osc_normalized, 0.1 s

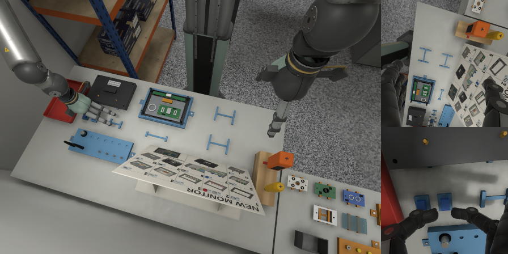R 435 -391 38, 0 1 -100, 0 100 1, 18, tips 0 -18 129, 23 102 130, 0 17 130, -23 103 129. L 382 260 372, -1 1 -100, 98 19 -1, 126, tips 0 76 145, 23 -74 147, 0 -74 147, -23 -74 147. Base. Camera 642 134 789, -33 -11 -94, -27 96 -2

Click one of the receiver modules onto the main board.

[0.013, 0.006, -0.049, 0.000, 0.000, 0.000, 0.71, 0.000, 0.000, 0.000, 0.000, 0.000, 0.000, 0.000, 0.000, 0.000, 0.000, 0.000, 0.000, 0.000, 0.000, 0.000, 0.000, 0.000, 0.000, -1.00, 0.000, 0.000, 0.000, 0.000, 0.000, 0.000, 0.000, 0.000, 0.000, 0.000, 0.000, 0.000, 0.000, 0.000, 0.000]
